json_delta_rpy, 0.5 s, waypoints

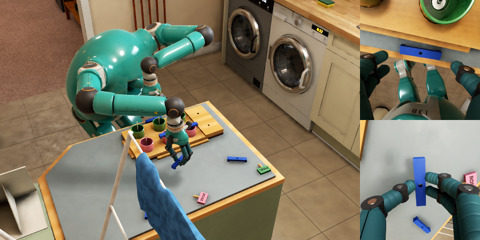R 597 -331 104, 6 0 -100, 100 -4 6, 11, tips 0 -14 145, 12 14 146, -12 14 146. L 306 -100 70, 0 0 -100, -36 -93 0, 92, tips 0 55 146, 12 -54 146, -12 -54 147. Base. Camera 1183 -1200 1120, -43 65 -62, 84 54 -2

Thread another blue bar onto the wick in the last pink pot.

{"right": {"position": {"x": -114.3, "y": 23.2, "z": 24.7}, "rotation": {"roll": 0.4, "pitch": 0.9, "yaw": -20.6}, "grip": 0.00, "thumb": {"thumb_x": 0.0, "thumb_y": 10.6, "thumb_z": -4.1}, "index": {"index_x": 0.0, "index_y": -7.2, "index_z": -2.4}, "middle": {"middle_x": 0.0, "middle_y": -8.6, "middle_z": -3.3}}, "left": {"position": {"x": -0.1, "y": 0.0, "z": -0.1}, "thumb": {"thumb_x": 0.0, "thumb_y": 0.2, "thumb_z": 0.0}, "index": {"index_x": 0.0, "index_y": -0.4, "index_z": 0.0}, "middle": {"middle_x": 0.0, "middle_y": -0.4, "middle_z": -0.1}}, "base": {"forward": 0.0, "left": -0.2, "turn_left": 0.0}}
